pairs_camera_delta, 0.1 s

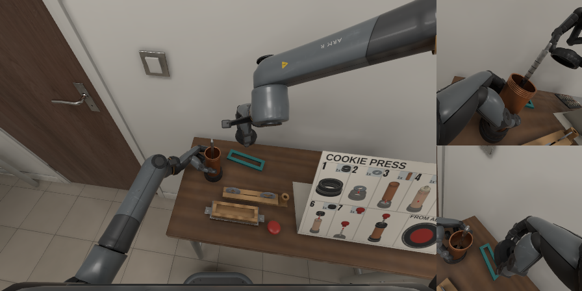R 80 -41 612, 2 60 80, -11 -79 60, 55, tips 16 6 124, 26 76 125, 6 80 124, -13 42 57. L -13 63 727, 89 38 25, -18 79 -58, 43, tips 17 -13 124, 26 -71 125, 6 -74 124, -14 -43 56. Base. Head 0 53. Camera 698, 0 -61 -79

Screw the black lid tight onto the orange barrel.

R: position x=-47 y=-10 z=-26 rotation rx=-0.5 ry=-9.4 rz=-11.5 grip=-15 thumb thumb_x=+4 thumb_y=+37 thumb_z=-6 index index_x=-2 index_y=-20 index_z=-5 middle middle_x=+0 middle_y=-17 middle_z=-4 ring ring_x=+0 ring_y=+0 ring_z=+0 | L: position x=+0 y=+0 z=+0 rotation rx=+0.1 ry=+0.0 rz=-0.1 grip=-15 thumb thumb_x=+3 thumb_y=-39 thumb_z=-11 index index_x=-1 index_y=+19 index_z=-5 middle middle_x=+0 middle_y=+21 middle_z=-7 ring ring_x=+0 ring_y=+0 ring_z=+0 | base forward=+0 left=+0 turn_left=+0.0
